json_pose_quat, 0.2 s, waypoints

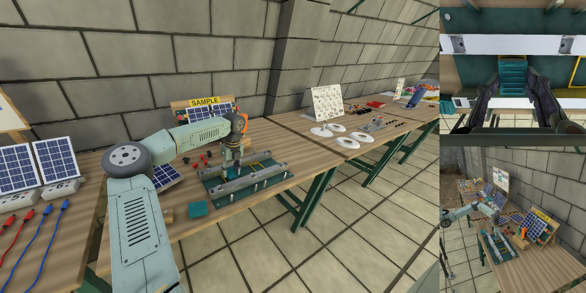R 677 -311 901, 0 0 -100, 0 -100 0, 49. Base. Head -26 32. Camera 237 -39 1366, 76 -37 -54, -44 -90 0
{"arm": {"position": [0.677, -0.311, 0.901], "rotation": [0.001, -1.000, -0.002, 0.001], "gripper": 0.049}, "base": [0.000, 0.000, 0.000], "head": [-0.454, 0.565]}

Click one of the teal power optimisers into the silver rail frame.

{"arm": {"position": [0.677, -0.311, 0.894], "gripper": 0.039}}
